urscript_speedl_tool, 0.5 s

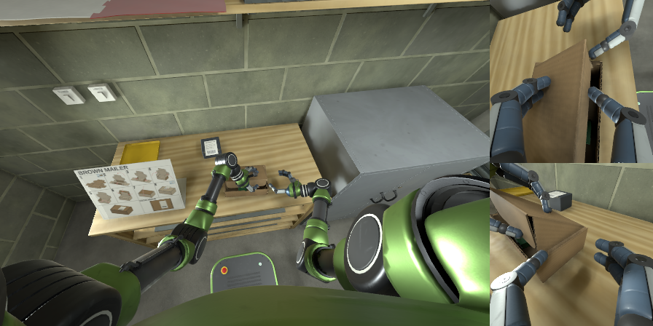R 169 821 431, -67 35 66, 66 -13 74, 71, tips 0 -45 146, 12 44 146, -12 42 147. L 57 808 422, 58 74 33, 11 33 -94, 60, tips 0 33 145, 12 -39 146, -12 -50 146. Base. Head -9 57. Camera 925, 0 84 55, 100 0 0

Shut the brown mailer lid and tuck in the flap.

speedl(in_tool([0.000, 0.003, -0.005, 0.00, 0.00, 0.00]), a=5) # right
rq_move(113) # right
set_thumb([0.000, -0.004, 0.000]) # right
set_index([0.000, 0.000, 0.000]) # right
set_middle([0.000, 0.000, 0.000]) # right
speedl(in_tool([0.004, 0.023, 0.005, -0.16, -0.03, -0.30]), a=5) # left
rq_move(166) # left
set_thumb([0.000, 0.013, 0.003]) # left
set_index([0.000, -0.009, 0.000]) # left
set_middle([0.000, -0.008, 0.000]) # left
set_base([0.000, 0.000, 0.000])
set_head([0.00, 0.00])
